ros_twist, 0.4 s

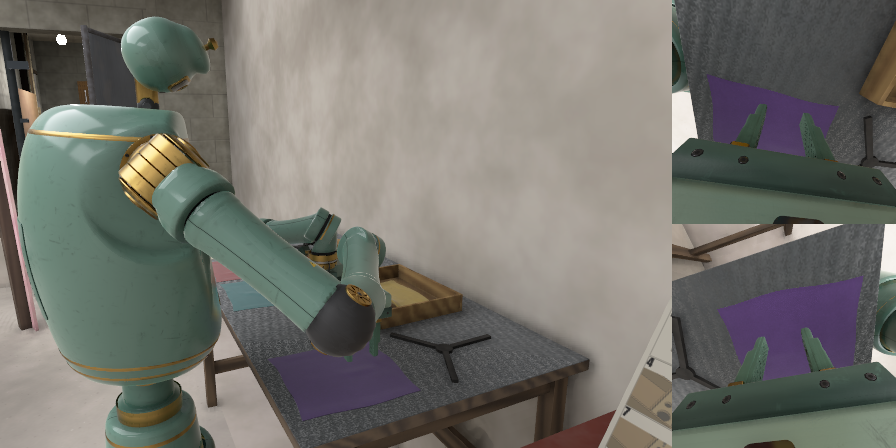R 389 -190 90, 0 0 -100, -100 3 0, 45. L 397 11 92, 0 0 -100, 100 -3 0, 45. Base. Camera -12 -944 540, 41 89 -22, 91 -42 -1

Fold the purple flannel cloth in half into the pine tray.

right_twist: {linear: {x: 0.000, y: 0.000, z: 0.000}, angular: {x: 0.00, y: 0.00, z: 0.00}}
right_gripper: {position: 0.045}
left_twist: {linear: {x: 0.000, y: 0.000, z: 0.000}, angular: {x: 0.00, y: 0.00, z: 0.00}}
left_gripper: {position: 0.045}
cmd_vel: {linear: {x: -0.026, y: -0.059}, angular: {z: -0.001}}
